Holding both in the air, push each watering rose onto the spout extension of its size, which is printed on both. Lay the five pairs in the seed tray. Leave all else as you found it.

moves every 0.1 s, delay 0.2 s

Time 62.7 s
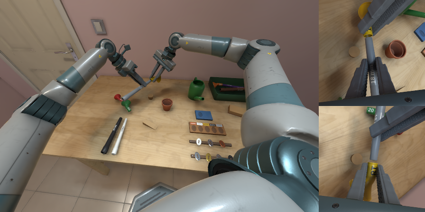C546 R487598404449586504429455555021e595542357 L477599389555582513571462441018e404568307 E474546

hold
hold
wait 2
R498498496 L500498500
R496499494 L501498501
R494499492 L502498502
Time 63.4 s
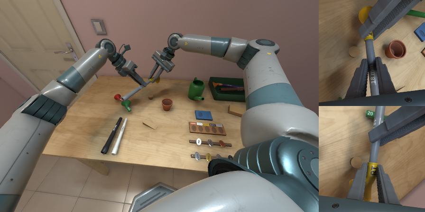C546 R486599403449586504429455555021e595542358 L477599389555582513571462441018e404568307 E474546

R493499490 L503498503
R492499488 L504498504
R491499488 L505499504
R490499486 L505498505
R489499485 L507498506
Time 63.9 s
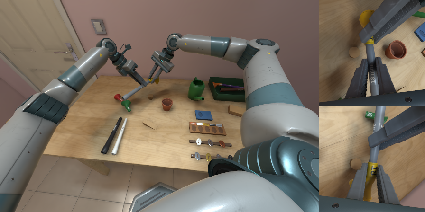C546 R485599401449586505430455555021e594542358 L477599390555583512571462441018e406567307 E474546

R488499484
R489499485
R492499488 L507498505
R495499492 L505498503
R498499495e496502502 L504499501
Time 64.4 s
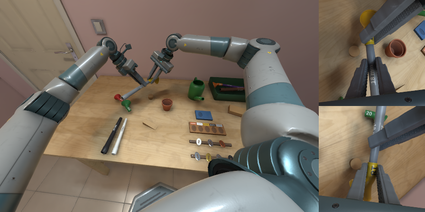C546 R484599401450586508431455556021e594541357 L477599390554584510570462440018e407566308 E474546

R500499498e498502501 L502499499
R501499499e498502501
R500499499e498502501
Re498502501
hold
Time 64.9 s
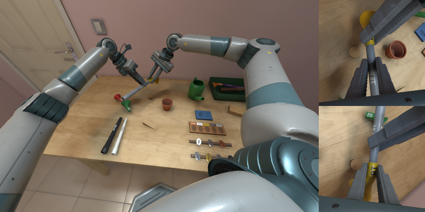C546 R485598401449586505430455555021e594541357 L477599390554583513571462441018e406567307 E474546

hold
R497499496 L500498500
R496499494 L501498501
R493499491 L503498503
R491499488 L504498504
R489499485 L506498505
R487499483 L508498507
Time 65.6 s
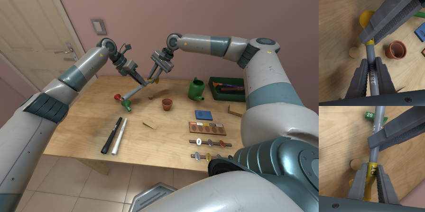C546 R485598401449586505430455555021e594541357 L477599390555583512571462441018e406567308 E474546

R488500484 L507498507
hold
R493499489 L506497504
R496499493 L505497502
R500499498 L503498500
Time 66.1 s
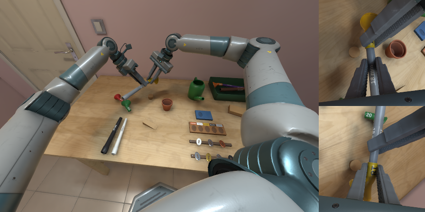C546 R484598400450586507430455556021e594540358 L477599391554583510570462440018e407566308 E474546

R503500502 L500499498
R504500503
hold
L498498497
hold
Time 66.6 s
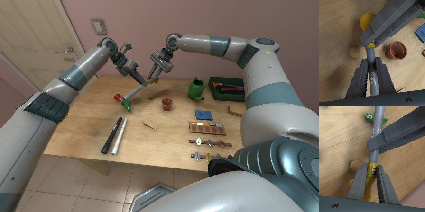C546 R484598400449586504429455554021e594541358 L478599391555583513571462441018e406567308 E474546

hold
L498498497
L498499498500500499515
hold
hold
hold
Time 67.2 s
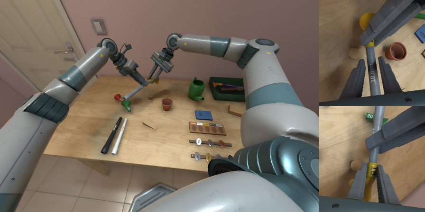C546 R485598401449586504429455555021e594542358 L478599391555582514571462441033e406567308 E474546

R499498498
R498498497
R497498496 L499497498
R497499496 L496492497
L490485496501501501500
L477477492503504504500
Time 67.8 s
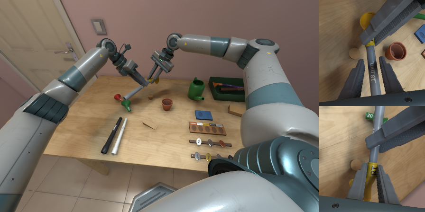C546 R484598401449586504429455555021e594542358 L477599391556582514571462441033e405567307 E474546

R501498498500501500500 L463472487505508509500
R506497499498505499500 L444475480509516518500
R513495499495511498500 L429483475513525527500
R526492500491521497500e512490493 L418496472514532534500
R537489502487530496500e517487490 L414510473513537539500
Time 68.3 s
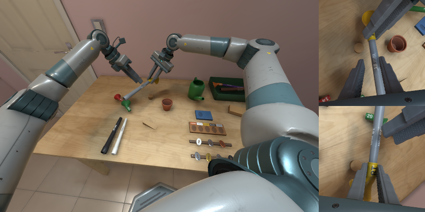C546 R485598400449586504430456556021e594541357 L468591388550586514569471434033e399561305 E474546

R547488503485537495500e522486487 L417527479510541541500
R552489503484540495500e524487485 L427541489506543542500
R554490503484543495500e524490485 L450555503500543543500
R555491503485544495500e523493485 L474560516496542543500
R556491503486545495500e523493484 L501558526493540541500
